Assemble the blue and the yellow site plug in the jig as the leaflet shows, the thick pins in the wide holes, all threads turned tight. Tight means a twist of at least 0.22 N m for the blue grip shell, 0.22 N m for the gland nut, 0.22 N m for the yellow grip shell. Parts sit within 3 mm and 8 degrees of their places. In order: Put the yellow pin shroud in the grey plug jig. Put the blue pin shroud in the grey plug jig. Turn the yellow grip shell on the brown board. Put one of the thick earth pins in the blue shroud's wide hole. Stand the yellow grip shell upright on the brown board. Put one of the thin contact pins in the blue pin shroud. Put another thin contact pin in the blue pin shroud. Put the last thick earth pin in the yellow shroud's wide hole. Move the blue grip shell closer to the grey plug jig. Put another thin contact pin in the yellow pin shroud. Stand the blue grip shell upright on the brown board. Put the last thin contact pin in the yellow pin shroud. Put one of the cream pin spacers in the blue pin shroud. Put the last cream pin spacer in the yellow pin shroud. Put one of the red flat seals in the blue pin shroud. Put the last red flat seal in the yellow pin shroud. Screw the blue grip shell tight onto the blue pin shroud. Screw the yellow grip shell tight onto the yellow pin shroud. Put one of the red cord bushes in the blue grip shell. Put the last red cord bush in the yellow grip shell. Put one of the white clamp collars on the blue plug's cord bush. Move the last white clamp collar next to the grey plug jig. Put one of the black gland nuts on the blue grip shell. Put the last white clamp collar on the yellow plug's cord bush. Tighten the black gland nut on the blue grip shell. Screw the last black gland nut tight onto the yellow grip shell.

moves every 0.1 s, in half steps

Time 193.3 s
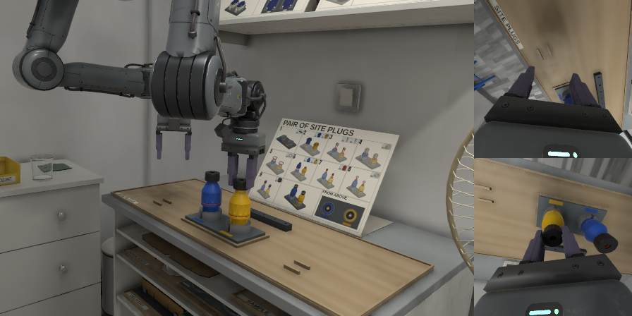C511 R507560486500600500415500552036e483499400 L457557540500600499599500516070e383497493

R499502501501614499500
R499502501500612500500
R499502501501612501500
R499502501501614499500
R499502501500614500500e521506521
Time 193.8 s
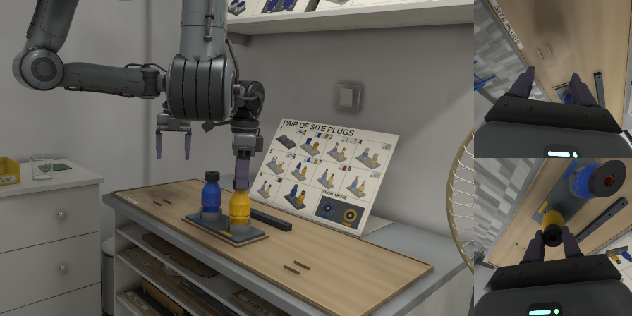C511 R507560486500600500505500600036e488500402 L457557540500600499599500516070e383497493

R500502503500614500500
R499502501500614500500
R499502501501612499500
R499502501500614500500e511502514
R501502501500614500500e500502506
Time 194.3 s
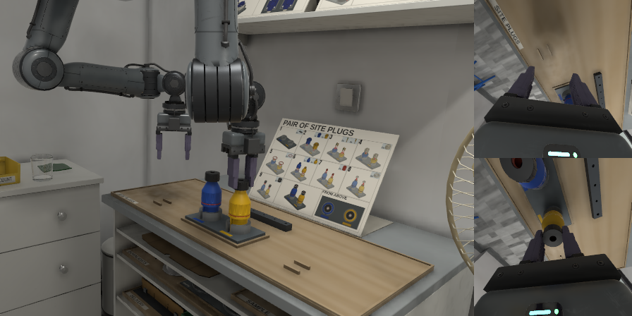C511 R507560486500600500591500542036e493501407 L457557540500600500599500516070e383497493

R499502501500614500500e496500501
R499502501500612500500e496500501
R499502501500606500512e497500500
R500502500500566500500
R499502501500522500500
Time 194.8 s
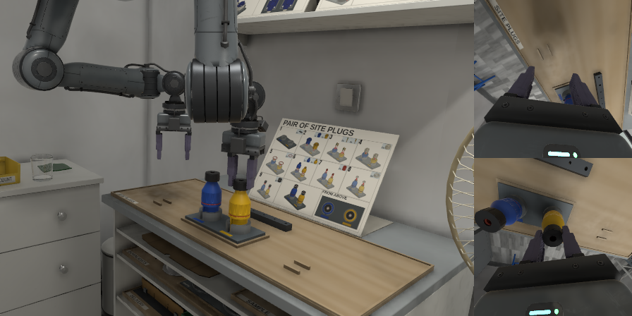C511 R507561486500600500593500462044e493501407 L457557540500600499599500516070e383497493

hold
R499500501500492500500
R500500500500452500500
R501500499500410500500
R500500500500390500500
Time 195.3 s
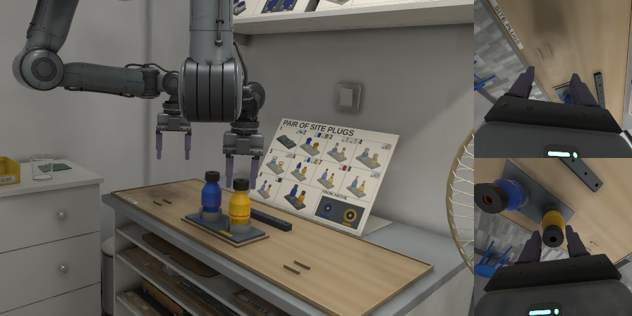C511 R507561486500600500600500507048e491501405 L457557540500600499599500516070e383497493

R500500500500388500500
R500500500500388500500
R500500500501388501500
R499500501501388501500
R499500501500388500500
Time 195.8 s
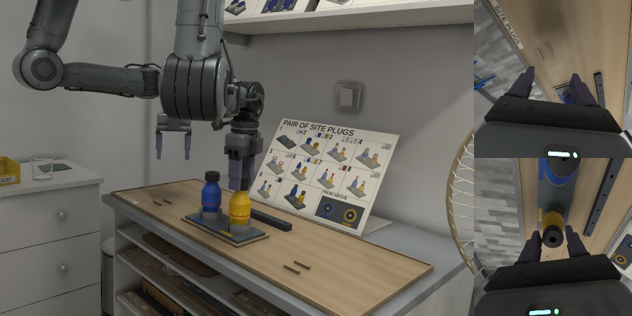C511 R506561486500600500540500591048e486500401 L457557540500600499599500516070e383497493

R501500499500388500500
R501500499500388500500
R499500499501388501500
R500498500501388501500
R499500501500388500500
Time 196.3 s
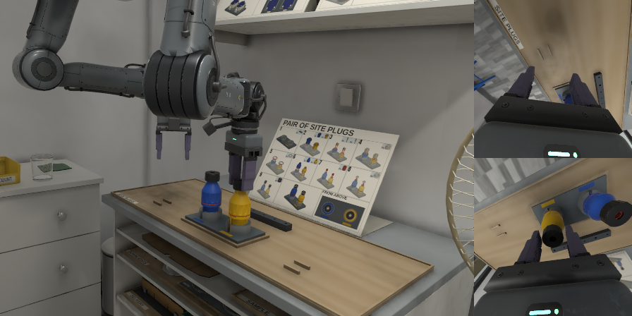C511 R507561486500600500439500579048e481499400 L457557540500600499599500516070e383497493

R501500501500388500500
R501500501500388500500
R500500500500390500500
R500500497500388500500
R500500500500388500500
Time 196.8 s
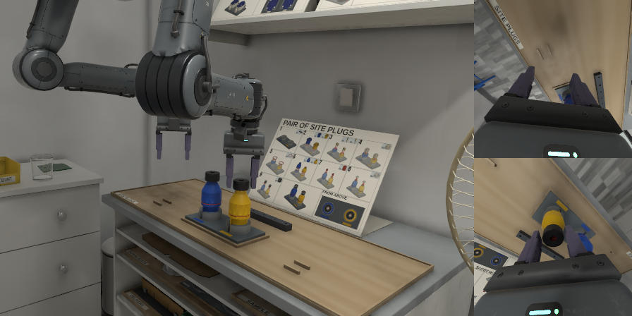C511 R507561486500600500401500484048e478499401 L457557540500600499599500516070e383497493

R499500501500388500500
R500500500500388500500
R500500500500388500500
R500500500500388500500
R500500500500390500500e488504534
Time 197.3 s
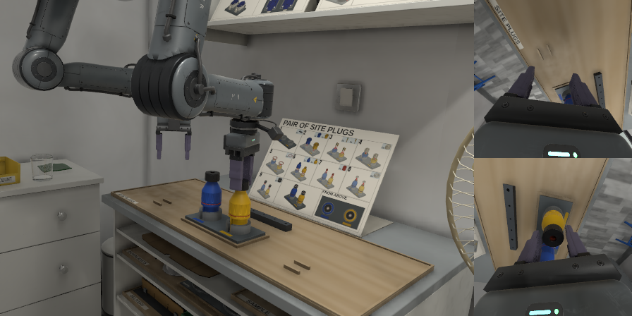C511 R507561486500600500468500405048e476500406 L457557540500600499599500516070e383497493

R500500500500388500500
R501500501500388500500
R500502500497388500500e493502524
R500500500499388499500e496500510
R500500500500388500500e497500503
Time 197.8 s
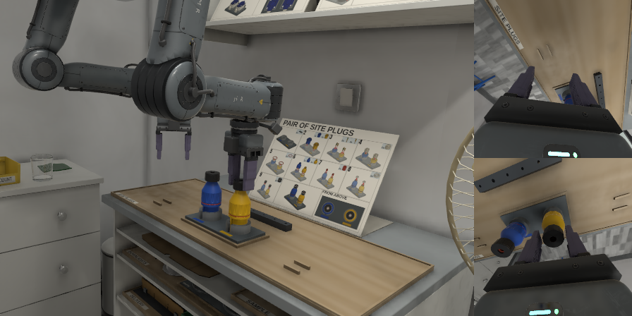C511 R507561486500600500568500427048e474501413 L457557540500600499599500516070e383498493

R500500500500388500500e499498501
R499500501500396500460e500498500
R500500500500436500460
R500500500500478500460
R500500500
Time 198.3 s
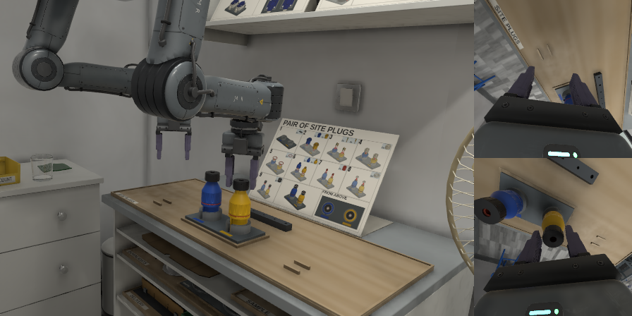C511 R507561486500600500598500479042e474501413 L457557540500600499599500516070e383497493

hold
R499500499500500500463
hold
hold
hold
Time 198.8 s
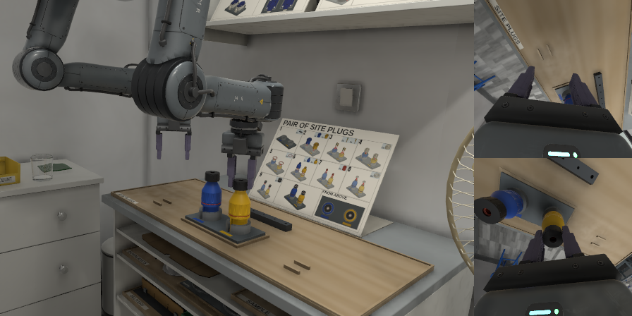C511 R507561486500600500598500479037e474501413 L457557540500600499599500516070e383497493

R500500500499548501500
R500500500499596501500
R500500500500612500500
R499500499500614500500
R497500500500614500500
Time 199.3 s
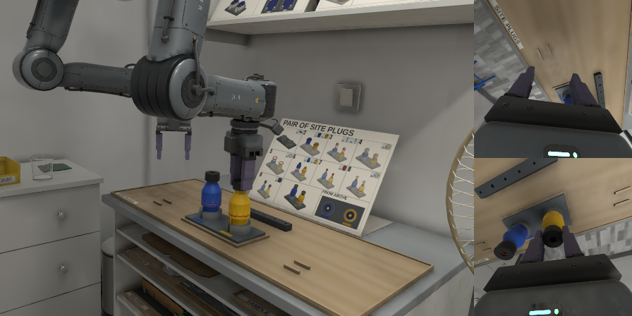C511 R507561486500600500544500410037e475500408 L457557540500600499599500516070e383497493

R499500501500612500500
R499500501500612500500
R499500501500612500500
R499500501501612501500
R499500501501612501500
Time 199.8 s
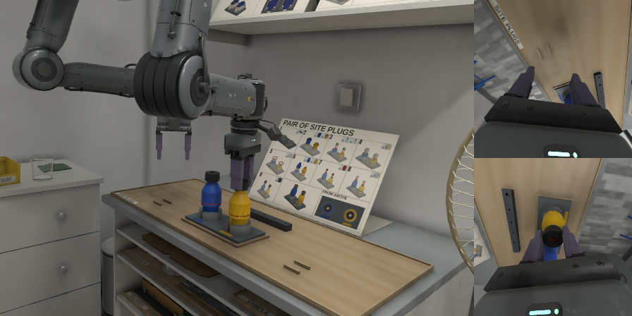C511 R507561486500600500442500419037e477499402 L457557540500600499599500516070e383497493

R499500501500612500500
R500502500500612500500
R500502500500612500500
R499502501500612500500
R499502501500612500500
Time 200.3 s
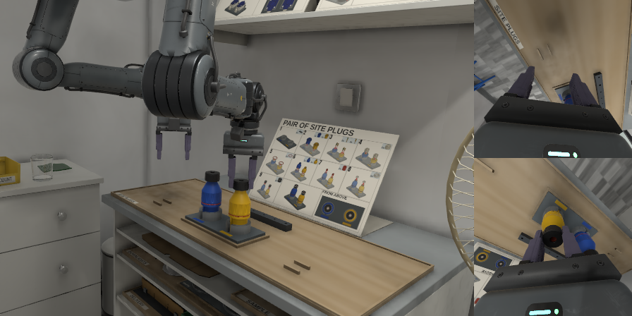C511 R507561486500600500401500513037e480499400 L457557540500600499599500516070e383497493

R500502500500610500500
R500502500500612500500
R499502501500612500500
R499502501500612500500
R500502500500612500500
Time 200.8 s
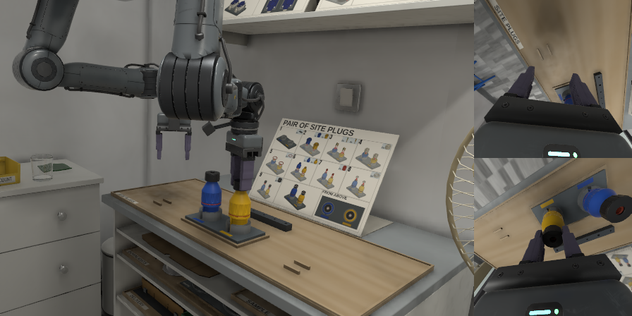C511 R507561486500600500464500593037e485500400 L457557540500600499599500516070e383497493

R500502500500612500500e518504516
R500502500500612500500
R500500500500612500500
R500500500500612500500
R499502501500612500500
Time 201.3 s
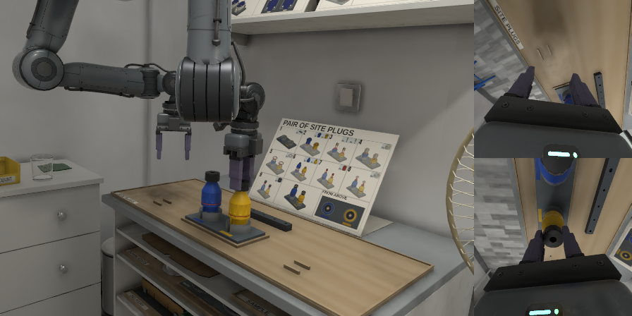C511 R507561486500600500565500576037e490500405 L457557540500600499599500516070e383497493

R499502501500612500500
R500500500500612500500e506502509
R500500500500612500500e494500500
R500500500500612500500e494500500
R500500500500604500511e500502500
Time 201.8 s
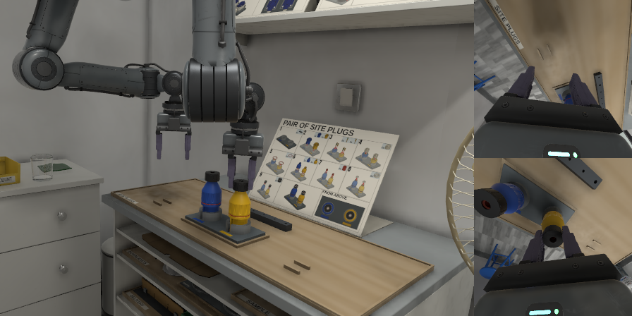C511 R507561486500600500598500480037e492501407 L457557540500600499599500516070e383497493

R500500500500566500500
hold
hold
R500500500500500500500
hold
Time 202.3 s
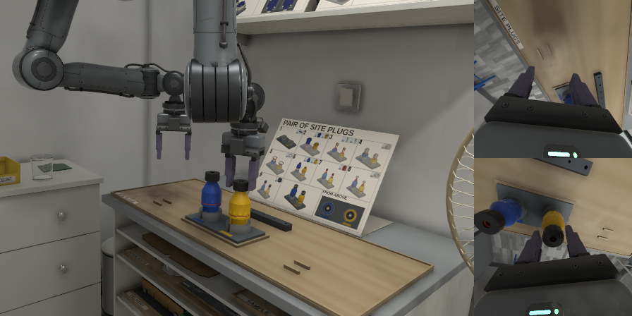C511 R507561486500600500592500462048e493501407 L457557540500600499599500516070e383497493

R500500500500492500500
R500500500500452500500
R500500500500410500500
R500500500500390500500
R500500500501388501500
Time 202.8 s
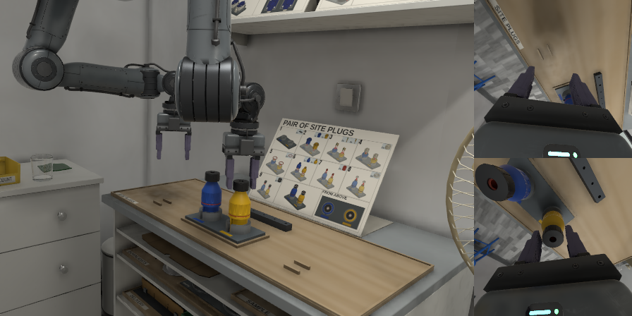C511 R507561486500600499596500529048e490500405 L457557540500600499599500516070e383497493

R500500500501388501500
R500500500500388500500
R500500500501388499500
R500500500500388500500
R499500499500388500500
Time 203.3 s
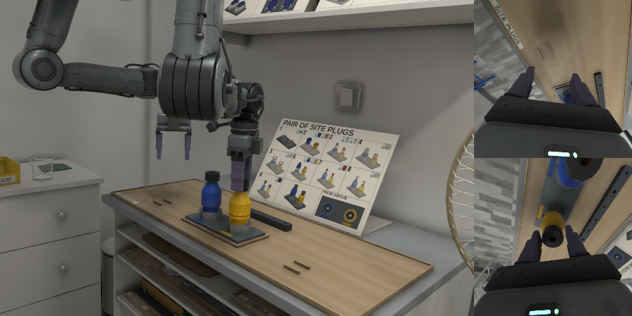C511 R507561486500600500520500598048e485500401 L457557540500600499599500516070e383497493

R500500500501388501500
R500500500501388501500
R499500501500388500500
R500500500500388500500
R501500499500388500500
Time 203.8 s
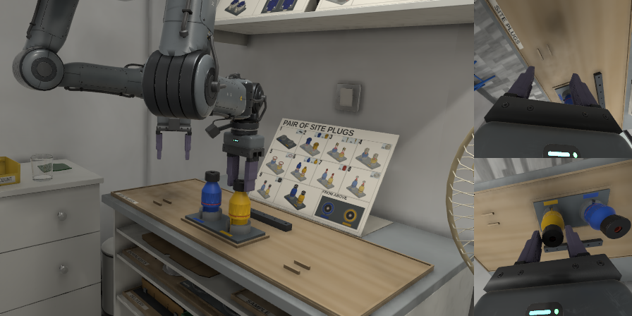C511 R507561486500600500423500564048e480499400 L457557540500600499599500516070e383497493

R500500500500388500500
R500500500500390500500
R500500500500390500500
R500500500500388500500
R499500501500388500500
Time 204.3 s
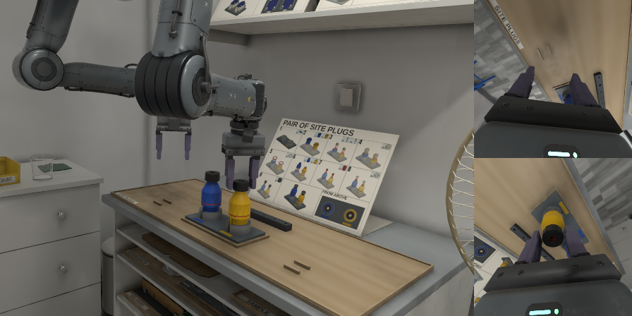C511 R507561486500600500407500463048e478499402 L457557540500600499599500516070e383497493

R500500500500388500500
R500500500500388500500
R500500500500388500500
R501500501500388500500
R501500501500388500500
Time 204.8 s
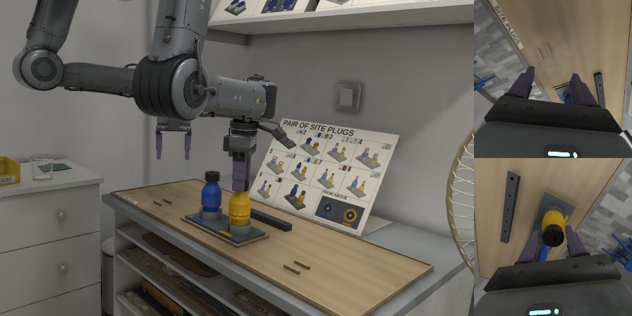C511 R507561486500600501489501401048e476500407 L457557540500600499599500516070e383497493

R500500500499388499500
R499500499499388499500
R500500500499390501500e493502521
R500500500499390501500e493500510
R500500500500388500500e497500503
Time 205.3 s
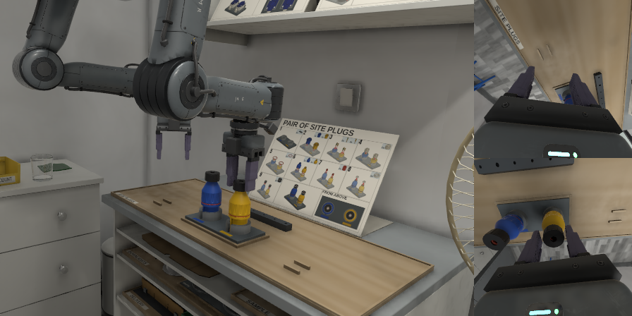C511 R507561486500600500582500442048e475501413 L457557540500600499599500516070e383497493

R500500500500394500460e500500500
R500500500500436500460
R500500500500478500460
R500500500
hold
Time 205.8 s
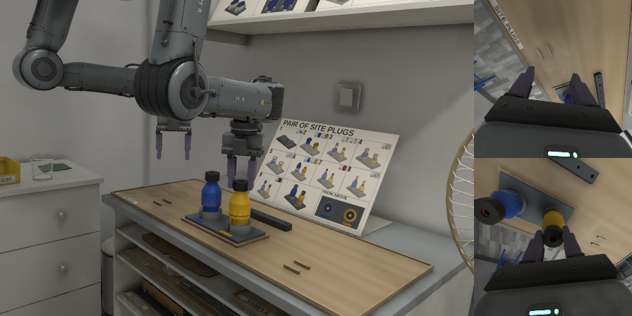C511 R507561486500600500598500479038e475501413 L457557540500600499599500516070e383497493

R500500500500500500463
hold
hold
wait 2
R500500500500548500500
R500500500500594500500
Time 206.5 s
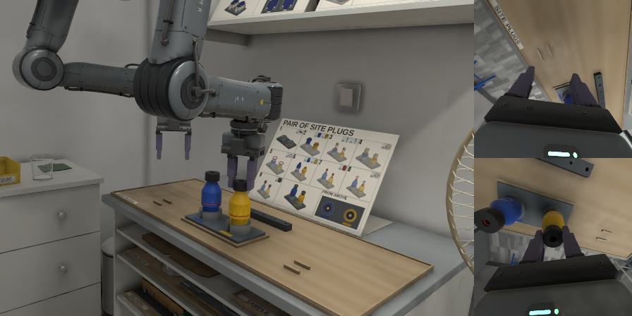C511 R507561486500600500589500455037e475501412 L457557540500600499599500516070e383497493

R500500500500608500500
R500500500500608500500
R499500501500610500500
R499500501500610500500
R499500501500608500500
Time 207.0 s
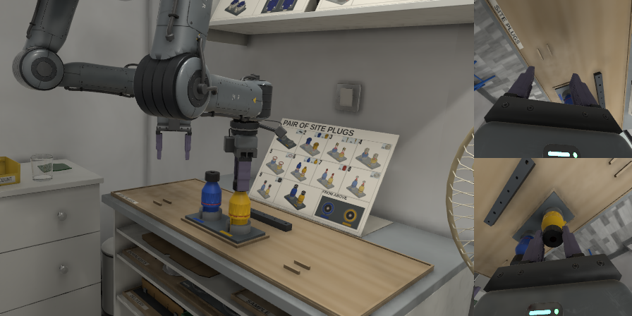C511 R507561486500600499506499400037e477500405 L457557540500600499599500516070e383497493

R499500501503608500500
R499500501503608500500
R499500501501610501500
R499500501500610500500
R499500501500608500500
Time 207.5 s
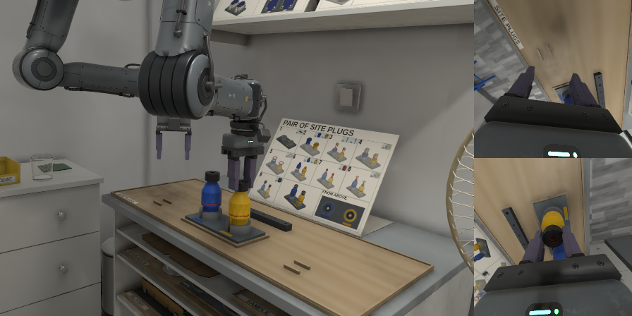C511 R507562486500600499417500445037e479499401 L457557540500600499599500516070e383497493

R499500501501608501500
R499500501500608500500
R499500501500608500500
R500500500500610500500
R500500500501608499500
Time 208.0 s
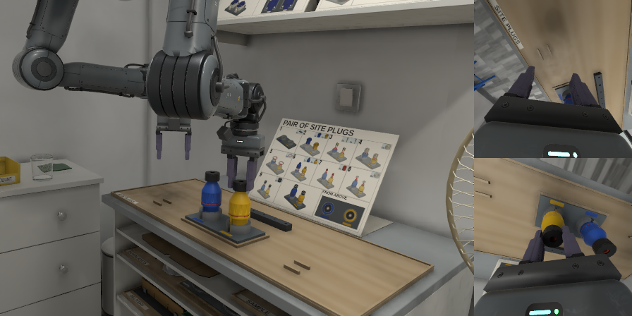C511 R507562486500600500410500545037e482499400 L457557540500600499599500516070e383497493

R500500500501608499500
R501500501501610501500
R501500501500610500500
R500500503500608500500
R500500500500608500500e520506517
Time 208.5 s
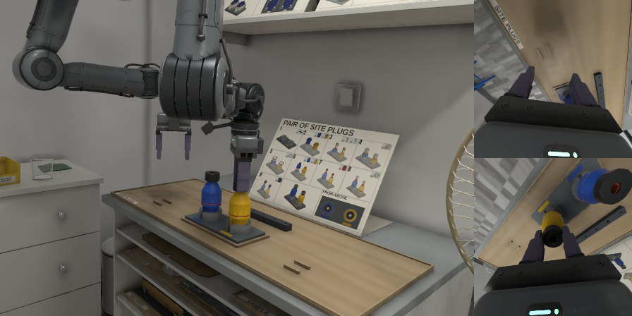C511 R507562486500600500494500600037e485500402 L457557540500600499599500516070e383497493

R500500500500608500500
R500500500500608500500
R500500500500610500500
R500500500500610500500
R500500500500608500500e513502513
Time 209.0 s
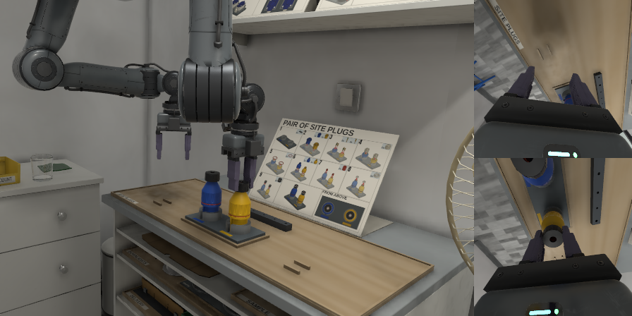C511 R507562486500600500583500556037e491501407 L457557540500600499599500516070e383497493

R500500500500608500500e503500503
R500500500500610500500e497500500
R500500500500602500500e501500501
R500500500500564500500
hold
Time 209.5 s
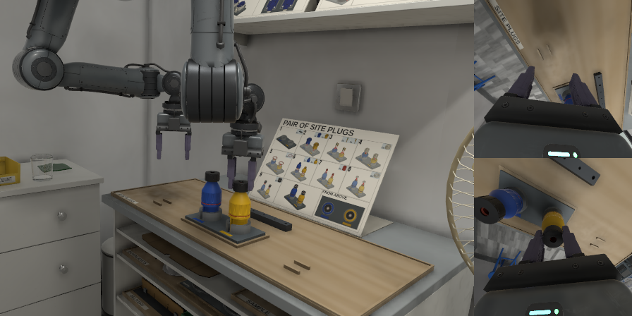C511 R507562486500600500598500480038e491501408 L457557540500600500599500516070e383497493

R499500499500506500500
hold
R499500499500502500511
hold
hold
hold
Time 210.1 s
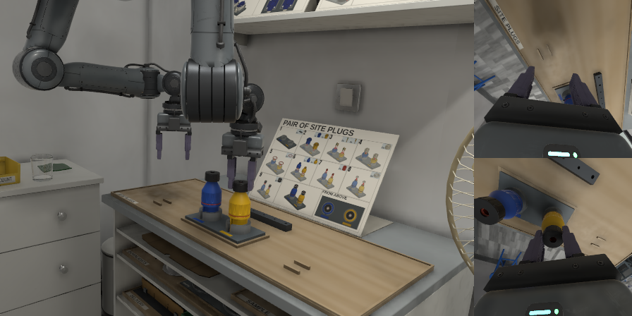C511 R507562486501600500598500480038e491501408 L457557540500600499599500516070e383497493

hold
hold
R501498501
R503484500
R504468496500492500522e544494482
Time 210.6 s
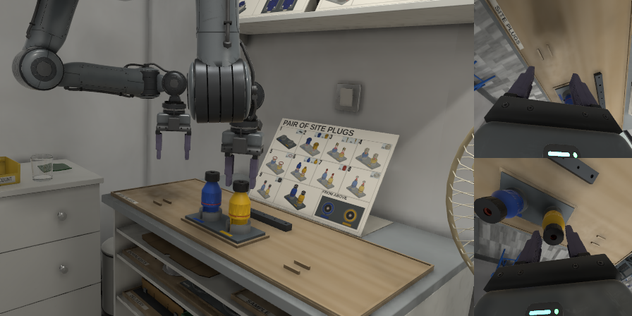C511 R507559486500600500598500480055e494501407 L457557540500600499599500516070e383497493

R520466480500468500500
R532472464499444501500
R539484454499430501500
R543498452500422500500
R543506450500420500500
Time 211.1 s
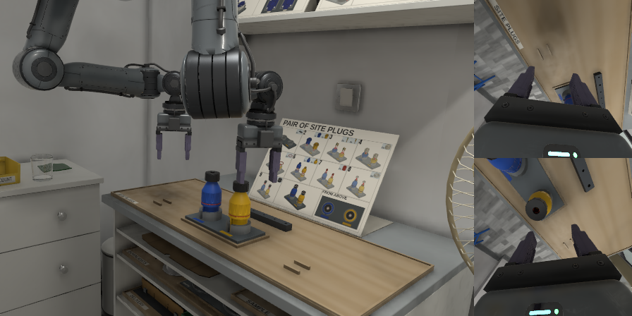C511 R517555475500600500592500538070e493498397 L457557540500600499599500516070e383497493

R543506450500420500500
R546506450500420500500
R544504451500418500500
R544504451501418499500
R544506451501420499500
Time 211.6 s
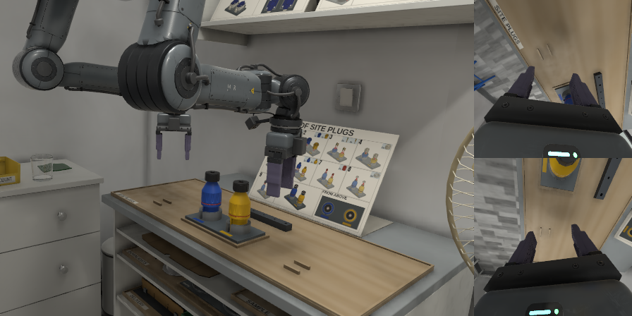C511 R529556461500600501540500592070e474497395 L457557540500600499599500516070e383497493

R544506451499422499500
R543504455499426499500
R533504465499442499500
R520504478500462500500
R510502487500482500500
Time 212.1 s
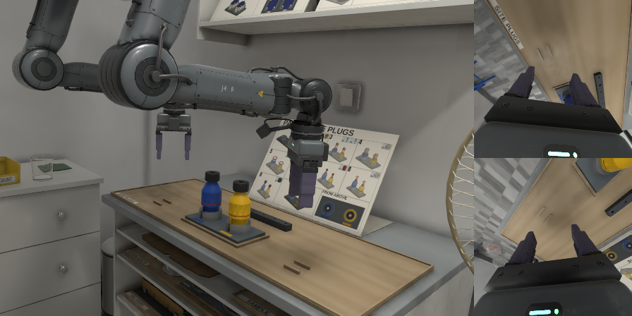C511 R538557452499600500487500599070e464497403 L457557540500600499599500516070e383497493

R503500497
hold
hold
hold
hold
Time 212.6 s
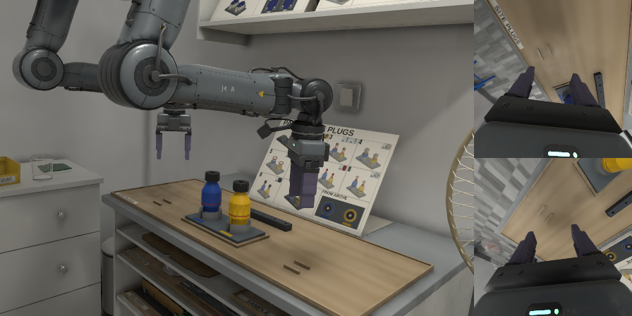C511 R538557452500600500487500599070e464497403 L457557540500600499599500516070e383497493

hold
hold
hold
hold
hold
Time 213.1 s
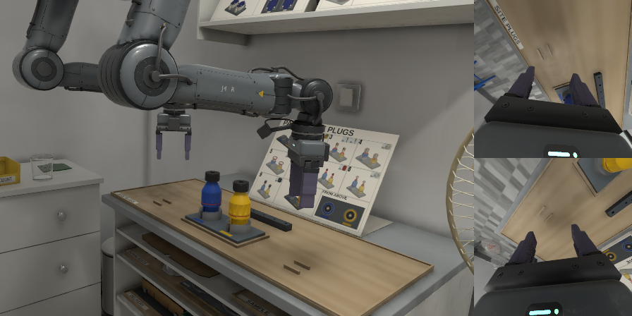C511 R538557452500600500487500599070e464497403 L457557540500600499599500516070e383497493

done
